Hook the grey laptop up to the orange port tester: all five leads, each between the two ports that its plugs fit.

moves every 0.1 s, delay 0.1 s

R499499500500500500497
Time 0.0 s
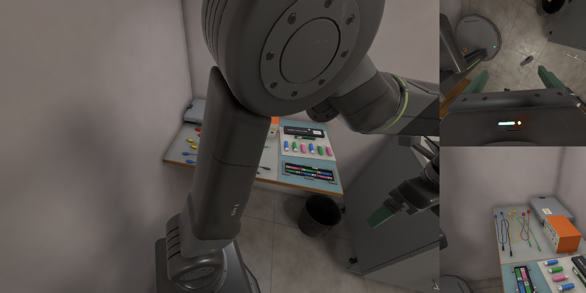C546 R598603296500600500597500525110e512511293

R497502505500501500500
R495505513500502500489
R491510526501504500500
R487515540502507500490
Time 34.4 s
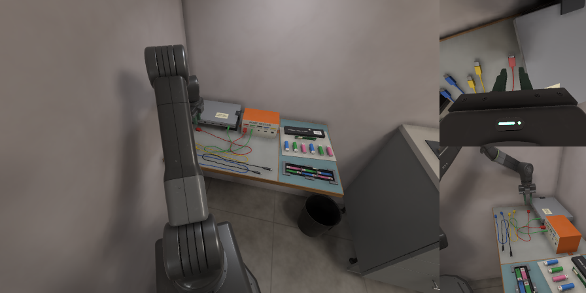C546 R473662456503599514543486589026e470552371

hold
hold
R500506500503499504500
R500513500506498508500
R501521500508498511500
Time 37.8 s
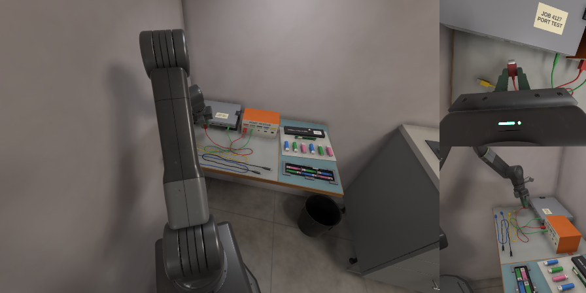C546 R485661444516595527599484498019e472541363

R512508502501518501500
R511513510501509500500
R509512514500504500500
R506508513
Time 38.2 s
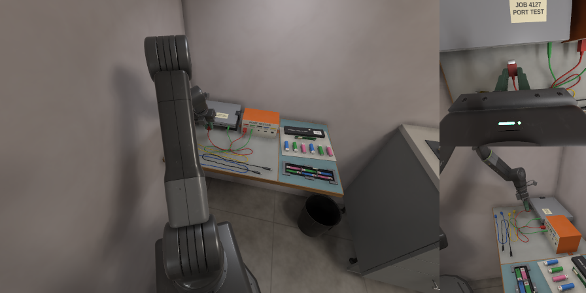C546 R490665446522595522595484474019e473545366

R504503509
R502500505
hold
R500499500
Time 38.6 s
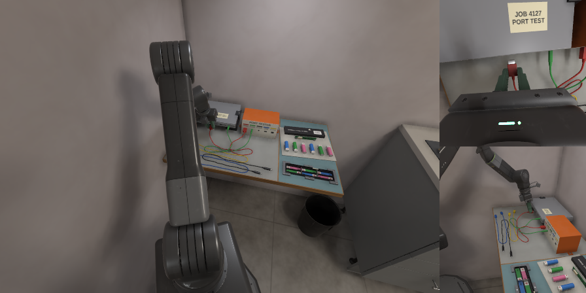C546 R492667450522595522595484474019e474549370

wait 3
R500500500501500501500
R500500502
R501499503500499502500
R501499505500499503500
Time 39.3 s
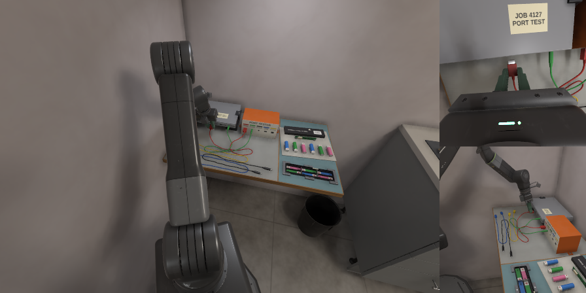C546 R492667451521595523595485474019e474549370

R502499506
R502499507501500501500
R502499509
R503499512
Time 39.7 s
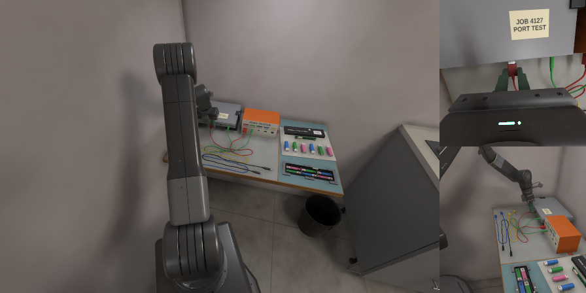C546 R492667454518596522596488475019e475551372

R504499515
R504499517
hold
R503500513
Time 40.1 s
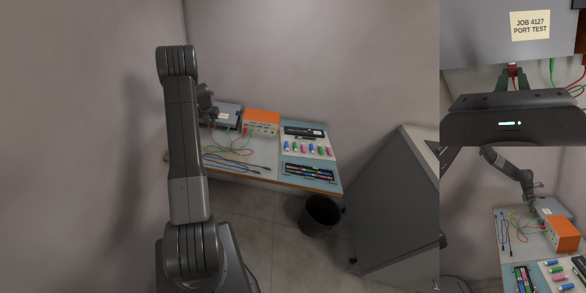C546 R493667455517597520596488475019e476552374

R502499507
R501499503
R500499500
R500499499
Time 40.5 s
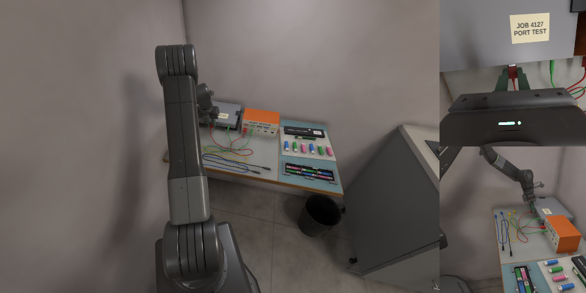C546 R493667455517596522596488475019e476551373

hold
hold
R501499501
R501499503
R502499507
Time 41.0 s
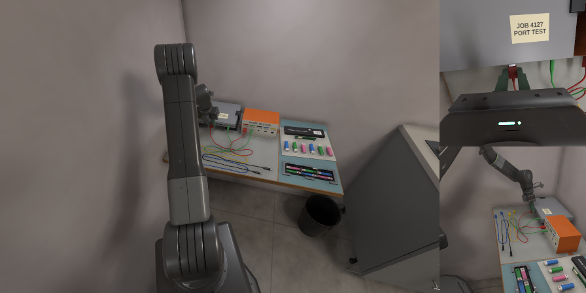C546 R492667455518596523596488475019e476551372

R503499511
R504500514
R504500516
hold
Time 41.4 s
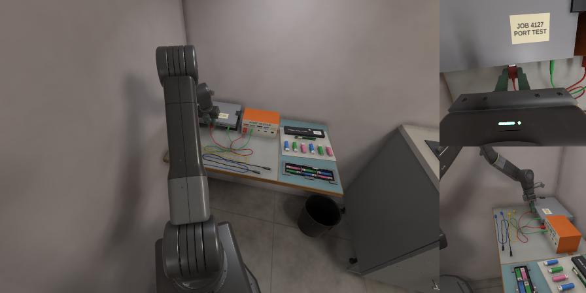C546 R493667456517596520596489475019e476552374

R503500512
R502500508
R501500504
R501500502
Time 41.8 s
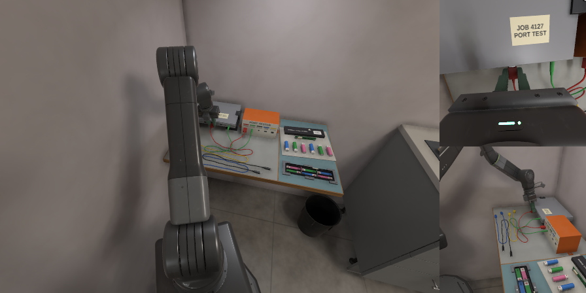C546 R493667456517596521596489474019e476552374

R500500500
hold
hold
R501499500500500499510
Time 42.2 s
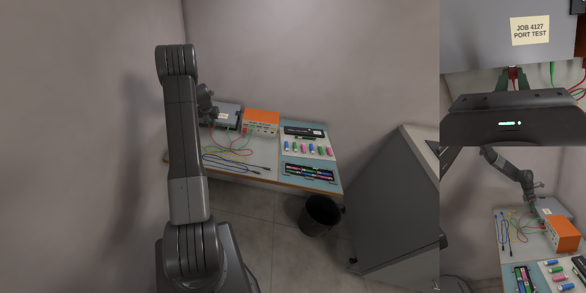C546 R493667456517596523596489474019e476551372

R501499500500500499508
hold
hold
R500500499
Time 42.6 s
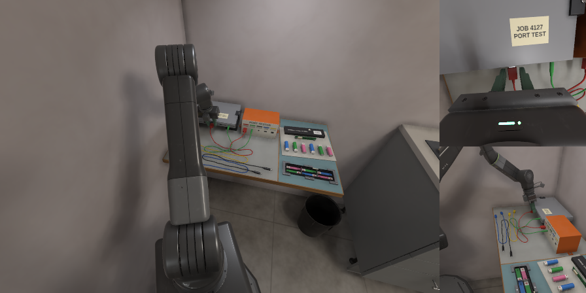C546 R493667456518596523596488474027e476551372

R499500498500500501500
R499500497499500504500
R499501496498499506500
R499502496498499508500
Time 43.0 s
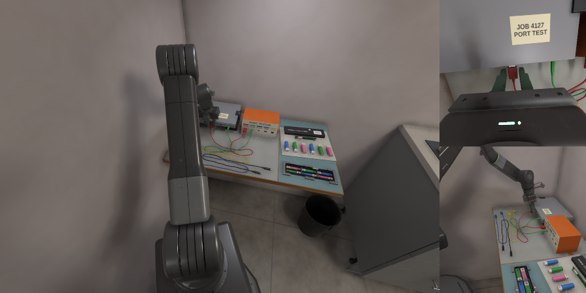C546 R493668455514597522596492475027e476551372

R499501496499500507500
R499500497499500505500
hold
hold
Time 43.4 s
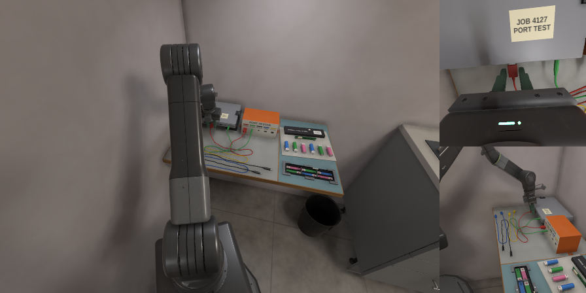C546 R492668454505598520597500476027e479551372

hold
R500499499500500500473
hold
hold
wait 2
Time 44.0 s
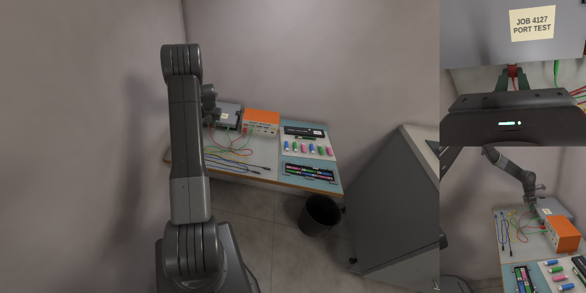C546 R492668454505598520597500476019e479551372

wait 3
R500499501
R501499503
R502499506
R502499510
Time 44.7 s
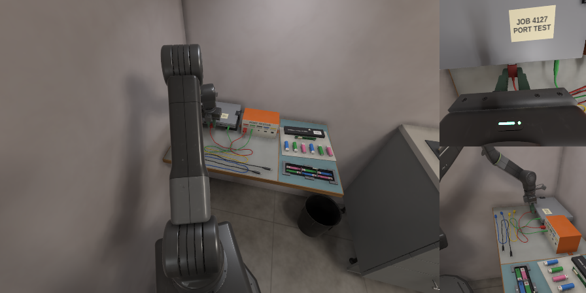C546 R492668454505598519597500476019e479551373

R503500513
R503500512
hold
R502500508
